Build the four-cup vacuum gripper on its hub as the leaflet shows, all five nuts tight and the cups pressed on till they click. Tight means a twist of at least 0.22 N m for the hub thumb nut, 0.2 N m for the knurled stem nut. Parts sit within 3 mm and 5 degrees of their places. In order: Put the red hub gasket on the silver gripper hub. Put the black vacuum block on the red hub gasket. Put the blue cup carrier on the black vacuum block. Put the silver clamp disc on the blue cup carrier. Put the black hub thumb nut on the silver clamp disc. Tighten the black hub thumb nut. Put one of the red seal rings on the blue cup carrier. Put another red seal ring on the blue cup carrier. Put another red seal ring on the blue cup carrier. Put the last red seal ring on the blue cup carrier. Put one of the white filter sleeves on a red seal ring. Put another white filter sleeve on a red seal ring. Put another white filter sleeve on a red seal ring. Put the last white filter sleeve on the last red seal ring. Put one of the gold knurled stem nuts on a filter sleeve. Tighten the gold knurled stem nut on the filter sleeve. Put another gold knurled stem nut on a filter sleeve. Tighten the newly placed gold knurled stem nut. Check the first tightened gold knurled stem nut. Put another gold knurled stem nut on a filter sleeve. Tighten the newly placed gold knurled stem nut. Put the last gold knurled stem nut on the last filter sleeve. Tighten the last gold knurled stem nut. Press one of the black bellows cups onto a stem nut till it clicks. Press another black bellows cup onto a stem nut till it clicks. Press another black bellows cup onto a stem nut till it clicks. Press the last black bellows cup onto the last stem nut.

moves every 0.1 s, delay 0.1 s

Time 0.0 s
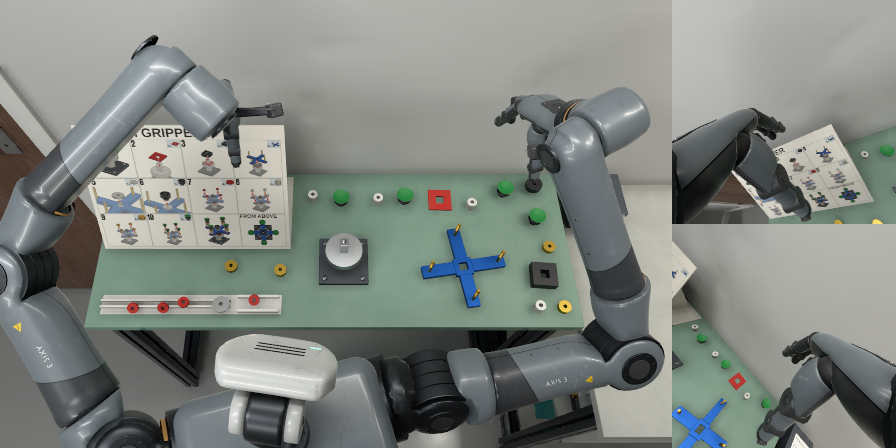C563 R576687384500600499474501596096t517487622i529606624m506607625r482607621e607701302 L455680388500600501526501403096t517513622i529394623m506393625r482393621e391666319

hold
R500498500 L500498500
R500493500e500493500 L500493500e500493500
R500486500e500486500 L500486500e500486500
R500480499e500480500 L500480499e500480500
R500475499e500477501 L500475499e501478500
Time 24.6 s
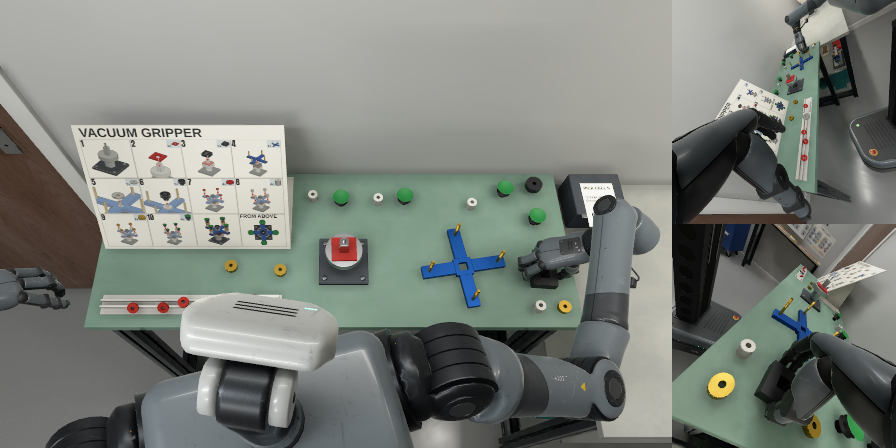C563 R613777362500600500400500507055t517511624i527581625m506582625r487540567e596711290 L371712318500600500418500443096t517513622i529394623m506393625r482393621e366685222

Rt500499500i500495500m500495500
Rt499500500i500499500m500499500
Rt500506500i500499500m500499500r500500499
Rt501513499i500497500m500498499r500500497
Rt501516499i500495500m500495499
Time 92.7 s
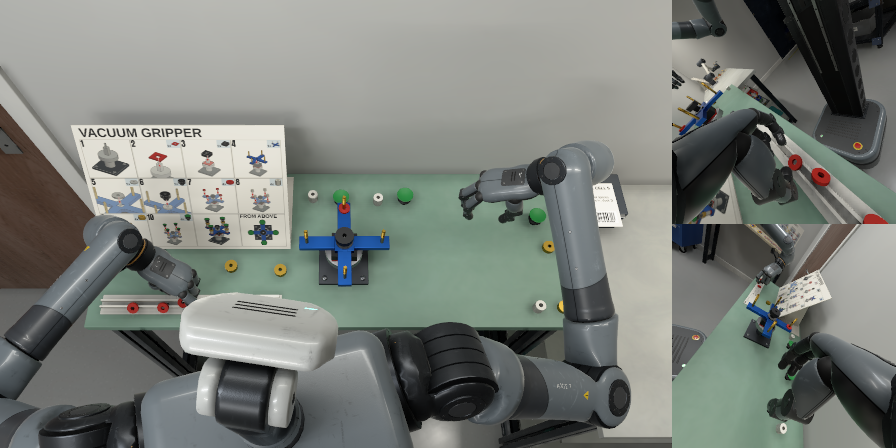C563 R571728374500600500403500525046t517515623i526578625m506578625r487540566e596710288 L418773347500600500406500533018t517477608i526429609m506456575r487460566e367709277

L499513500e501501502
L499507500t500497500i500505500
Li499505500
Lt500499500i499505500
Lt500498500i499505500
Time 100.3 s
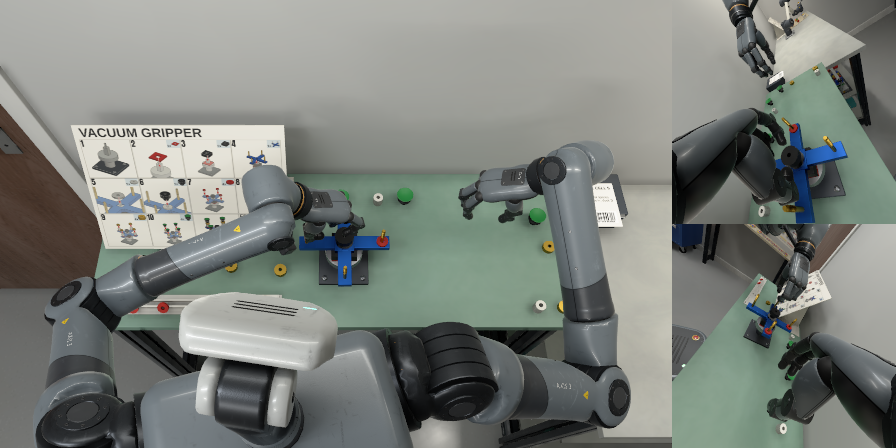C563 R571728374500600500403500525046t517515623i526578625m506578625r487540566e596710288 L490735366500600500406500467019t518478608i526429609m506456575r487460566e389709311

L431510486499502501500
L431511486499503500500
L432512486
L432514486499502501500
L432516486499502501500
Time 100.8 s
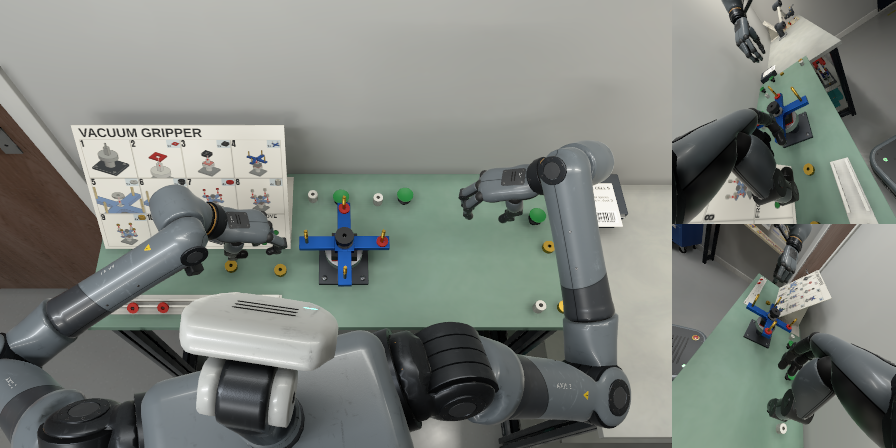C563 R571728374500600500403500525046t517515623i526578625m506578625r487540566e596710288 L454740358501600500404501471019t518478608i526429609m506456575r487460566e367703286

L433517487499503501500
L434518487
L433520488500502500500
L434521487500502500500
L435524488
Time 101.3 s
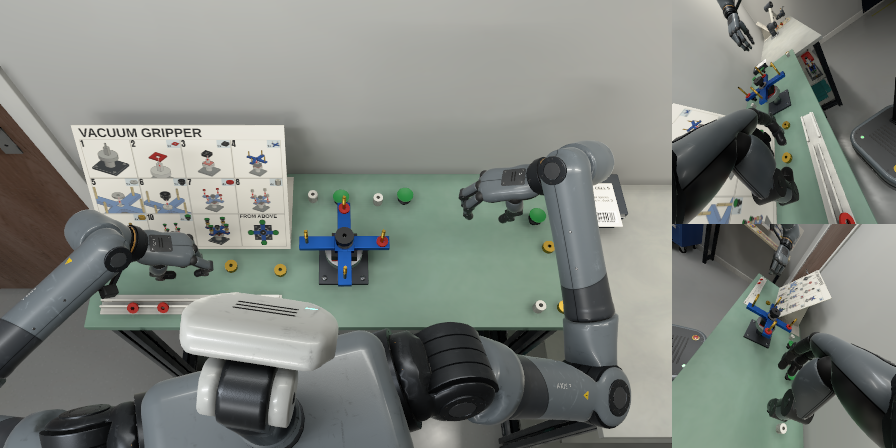C563 R571728374500600500403500525046t517515623i526578625m506578625r487540566e596710288 L418750350501600501403501475019t518478608i526429609m506456575r487460566e358692264

L438528488499501501500
L449532490499502501500e499497490
L462534493
L479529496
L494520499
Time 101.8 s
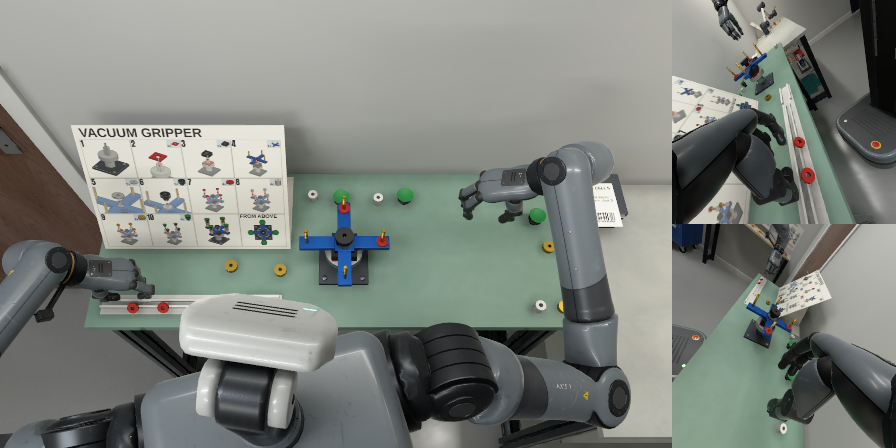C563 R571728374500600500403500525046t517515623i526578625m506578625r487540566e596710288 L391766344500600500403500477019t518478608i526429609m506456575r487460566e358692258

L500511500
hold
hold
L500500500
hold
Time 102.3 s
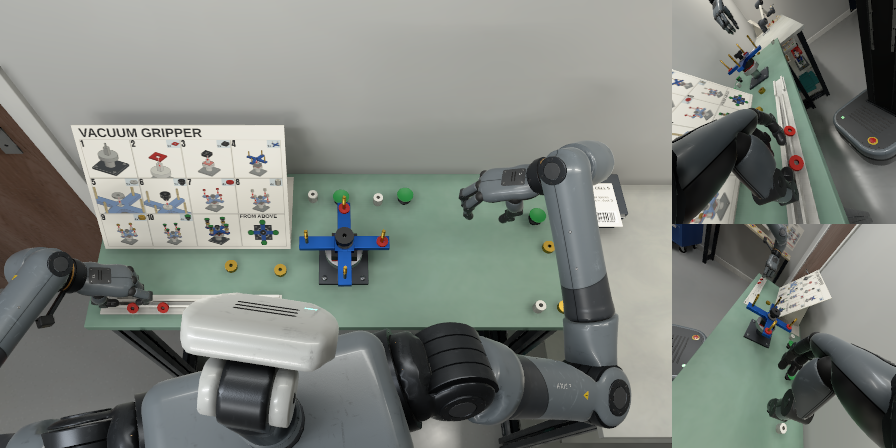C563 R571728374500600500403500525046t517515623i526578625m506578625r487540566e596710288 L390770344500600500403500477019t518478608i526429609m506456575r487460566e358694258

hold
hold
L500509500
L500517500t500497500i500503500
L500518500t500495500i500505500
L500513500i500506500
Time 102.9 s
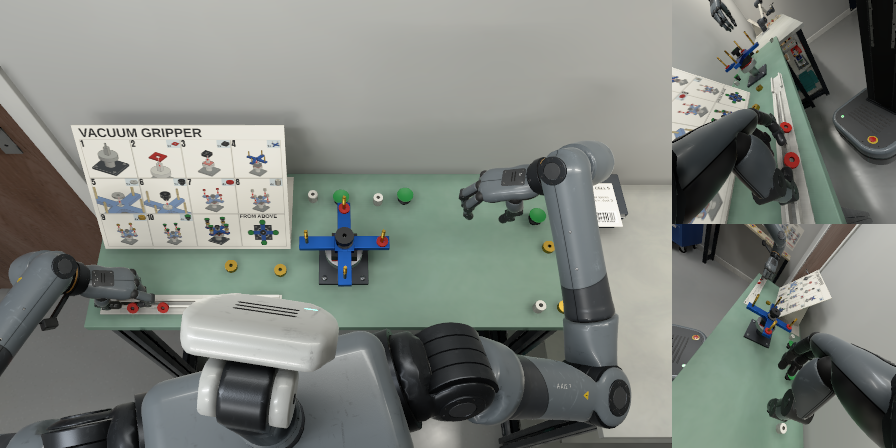C563 R571728374500600500403500525046t517515623i526578625m506578625r487540566e596710288 L390776344500600500403500477016t518476608i526432609m506456575r487460566e359697259

L500507500i500506500
L500502500t500498500i500506500
Li500506500
Lt500498500i500506500
Lt500501499i500501499
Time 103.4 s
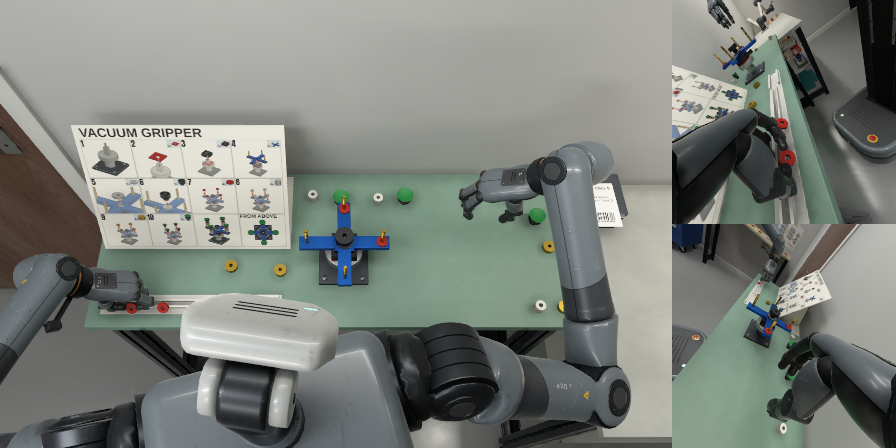C563 R571728374500600500403500525046t517515623i526578625m506578625r487540566e596710288 L390778344500600500403500477009t518473608i525439610m506456575r487460566e360698260

Lt500498498i500503497m500500499r500500499
Lt501496498i500504497m500500497r500500497
hold
Lt500495498m500500497r500500497
Lt500496498i500505498m500500497r500500497
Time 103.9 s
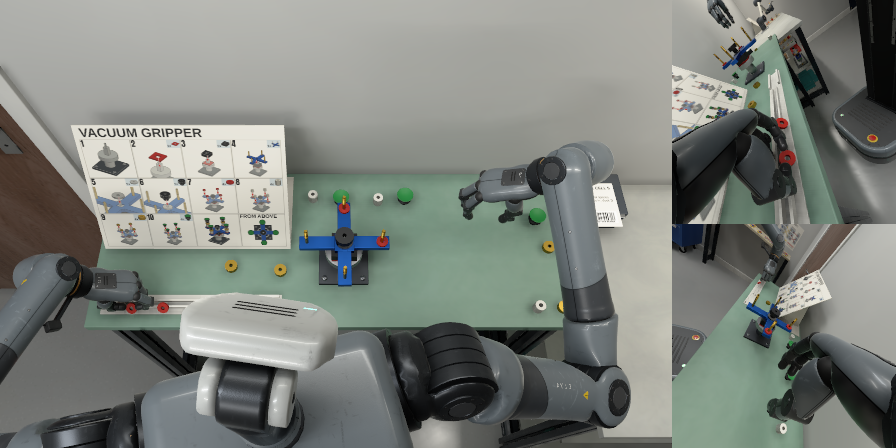C563 R571728374500600500403500525046t517515623i526578625m506578625r487540566e596710288 L390778344500600500403500477008t518472608i525439609m506456572r487460563e360698260

Lm500500497
L500497501m500500497r500500497
L500495501
L500494504m500500497r500499497
L500495506
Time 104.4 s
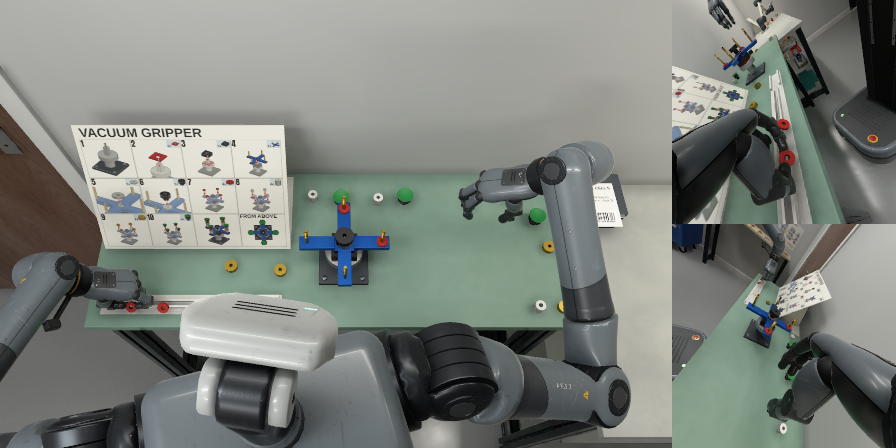C563 R571728374500600500403500525046t517515623i526578625m506578625r487540566e596710288 L390776345500600500403499477007t517472608i525439609m506456567r487459559e360697260

L500499506
L500502504m500500497r500499498
L500504502
L500505501
L500504500
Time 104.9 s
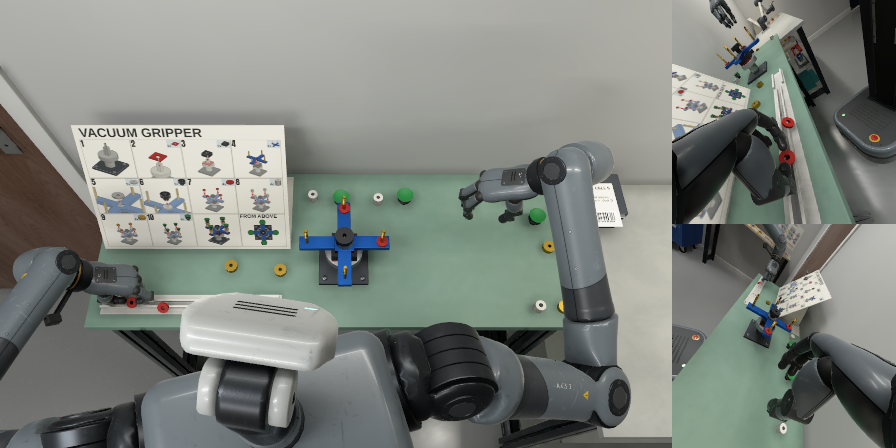C563 R571728374500600500403500525046t517515623i526578625m506578625r487540566e596710288 L390777347500600500403500477007t517471607i525439609m506456564r486458556e360699262

L500501500
L501489500
L504475501500499500500
L517462504500498500500
L532455508500497500500
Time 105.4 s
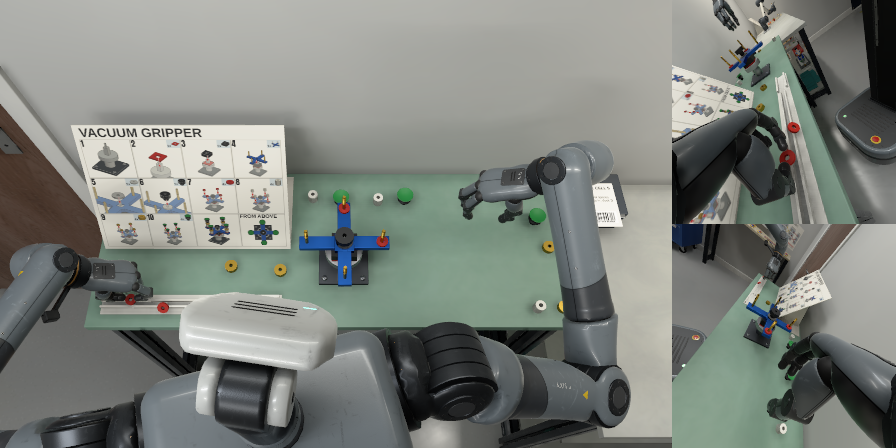C563 R571728374500600500403500525046t517515623i526578625m506578625r487540566e596710288 L393768348500600500403500475007t517471607i525439609m506456563r486458556e359695261

L546456512500496500500e497490510
L554462513500495499500e499495516
L558468515500494499500e503505521
L560472515500494499500
L561474516500493500500
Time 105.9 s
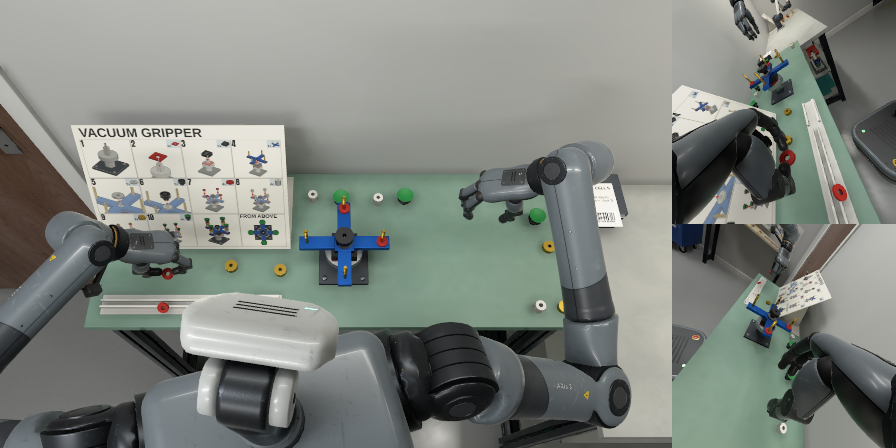C563 R571728374500600500403500525046t517515623i526578625m506578625r487540566e596710288 L422748356500600500406500466007t517471607i525439609m506456563r486458556e359695270

L562476516500493500500
L563479516501493499500
L564481516501494499500
L564483516500494500500
L564485517500494500500
